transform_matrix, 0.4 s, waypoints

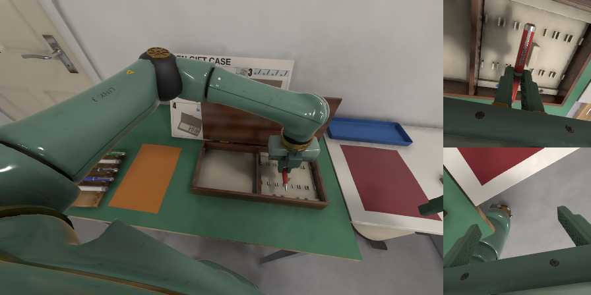R 429 -387 153, 0 0 -100, 0 -100 0, 110. L 463 -44 85, 4 -10 -99, 27 -96 11, 12. Base. Head 23 52. Camera 159 29 507, 57 24 -79, 39 -92 0
right matrix: 1.000 0.000 0.000 0.429 0.000 -1.000 -0.002 -0.387 0.000 0.002 -1.000 0.153; gripper: 0.110
left matrix: 0.962 0.270 0.036 0.463 0.272 -0.957 -0.102 -0.044 0.007 0.108 -0.994 0.085; gripper: 0.012
base: 0.000 0.000 0.000
head: 0.400 0.908

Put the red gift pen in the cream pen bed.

right matrix: 1.000 0.000 0.000 0.429 0.000 -1.000 -0.001 -0.387 0.000 0.001 -1.000 0.153
left matrix: 0.962 0.270 0.036 0.471 0.272 -0.957 -0.101 -0.042 0.008 0.107 -0.994 0.073; gripper: 0.008
